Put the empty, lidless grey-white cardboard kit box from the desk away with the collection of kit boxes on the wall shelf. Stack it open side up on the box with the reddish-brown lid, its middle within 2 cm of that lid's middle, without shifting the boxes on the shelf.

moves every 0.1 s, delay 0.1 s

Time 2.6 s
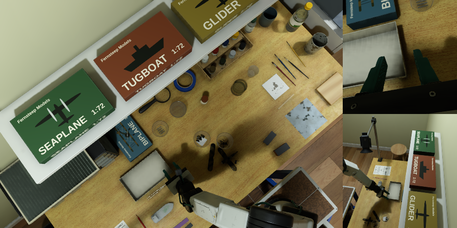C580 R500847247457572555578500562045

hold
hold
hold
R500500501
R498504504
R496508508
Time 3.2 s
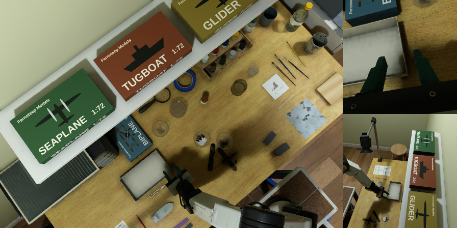C580 R500849247456570555578500563045

R495512510
R494515511
R494517510
R495516508
R497513505
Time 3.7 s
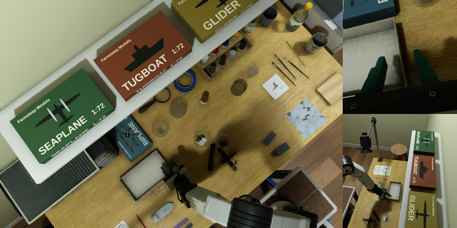C580 R496858252456571555578500562045

R498510503
R499505501
R500502500
hold
R500500500500500500460
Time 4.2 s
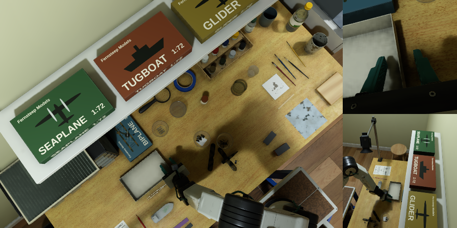C580 R496861253456570555578500563045

R500499500500500500460
R500499500500500500460
R500500500500500500464
hold
hold
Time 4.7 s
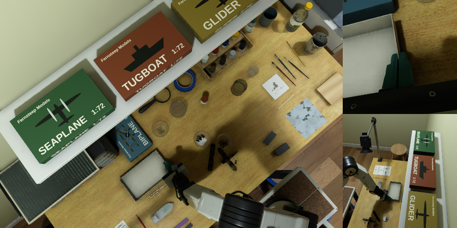C580 R496861254456570555578500562000

R501495500
R501486500
R501475501
R502466503500501500500
R503465504
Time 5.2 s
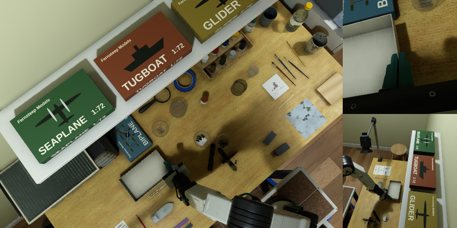C580 R496851254456570556578500562000

R503469505
R502479504
R501491501
hold
hold
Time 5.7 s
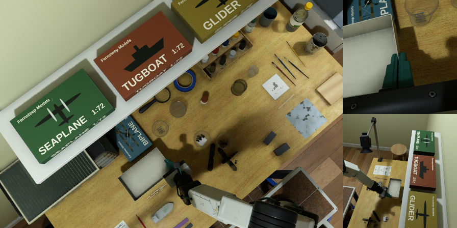C580 R497842255456571556579500562000

R502489502
R504477504500501500500
R506466506
R508459507
R510453508500501500500
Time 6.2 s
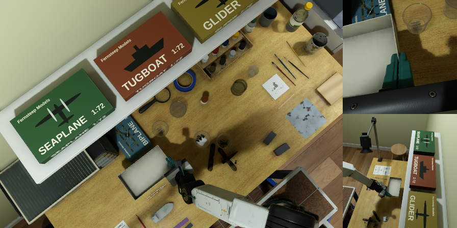C580 R499830257457571556579500561000

R510450508500502500500
R510449508
R511450509
R511450509500501500500
R511450508
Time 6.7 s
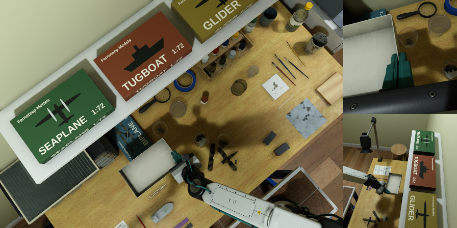C580 R506799263458571557580500560000

R511449509
R511450509
R512450509
R511450508
R511450509
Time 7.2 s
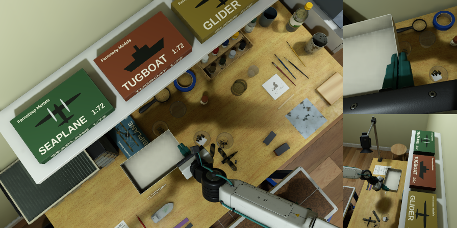C580 R512771267458571557580500559000

R511450510
R511450510
R511450510500499500500
R511450510
R511451510
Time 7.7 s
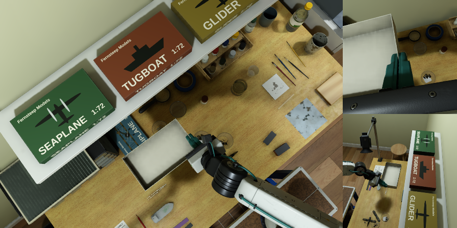C580 R519743273457571556580500560000

R510451511500500500500
R510450512500499500500
R510450512
R510450512
R509451513
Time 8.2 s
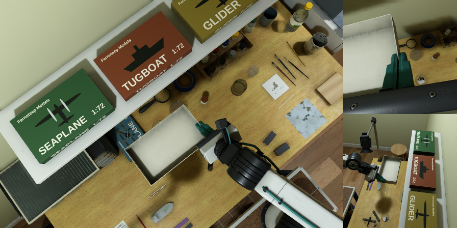C580 R524715279457571556579500561000

R508452515500499500500
R507451516
R506451517
R505453519
R504455523501500501500
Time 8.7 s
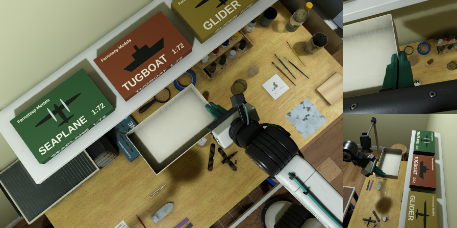C580 R528687288456571555578500562000

R500459529
R496465534
R491476540
R487485543
R480496546500500500500
